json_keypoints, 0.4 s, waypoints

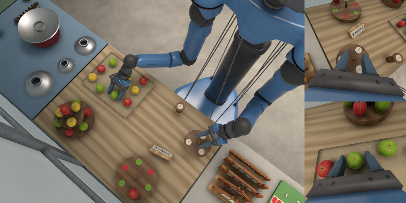R 492 -425 26, 72 1 -70, 1 -100 0, 61. L 429 97 133, 52 -43 -73, -63 -77 0, 40. Base. Camera 760 61 1373, -26 -21 -94, -62 78 0
{"right": {"points": [406.1, -425.9, 109.7, 492.0, -384.6, 26.3, 492.8, -465.4, 26.3]}, "left": {"points": [365.8, 148.9, 221.3, 409.6, 73.6, 133.5, 447.9, 120.4, 133.3]}, "base": [0.0, 0.0, 0.000]}

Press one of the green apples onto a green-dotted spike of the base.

{"right": {"points": [406.3, -426.1, 109.6, 492.2, -395.0, 26.1, 492.8, -455.7, 26.2]}, "base": [-0.1, -0.1, 0.000]}
